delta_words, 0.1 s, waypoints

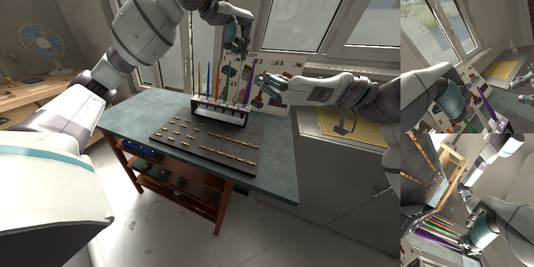R 209 136 417, -32 1 95, -95 -7 -32, 14, tips 21 34 153, 23 83 155, 9 54 93. L 151 93 550, 35 93 9, -78 34 -52, 0, tips 30 -55 100, 26 -59 154, 8 -55 93. Camera 390, 0 64 77, 100 0 0

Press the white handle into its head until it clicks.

R right 1 down 2 away 3 tipaway 0 close 1t500500500i500499500m500500500 L right 5 up 13 away 2 tipleft 1t501499500i500500500m500500501
